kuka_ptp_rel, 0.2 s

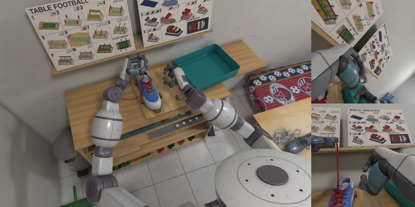R joints 71 29 -38 116 -8 -55 83, 861 -54 960, 71 45 -54, 70 -36 61, 1, tips 24 42 133, 27 74 135, 9 54 93. L joints 81 31 -31 92 103 -30 35, 881 37 1088, -2 -100 1, -98 1 -22, 0, tips 25 -49 134, 29 -65 136, 9 -56 78. Torso joints 316. Base. Camera 176 271 1826, 51 -20 -84, -37 -93 0

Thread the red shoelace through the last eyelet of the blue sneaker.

R: PTP_REL {A1 -0.02, A2 0.03, A3 0.02, A4 0.05, A5 0.00, A6 -0.01, A7 0.01}
R: GRIP(1.6)
L: PTP_REL {A1 0.57, A2 0.27, A3 -0.24, A4 0.63, A5 -0.58, A6 0.47, A7 1.66}
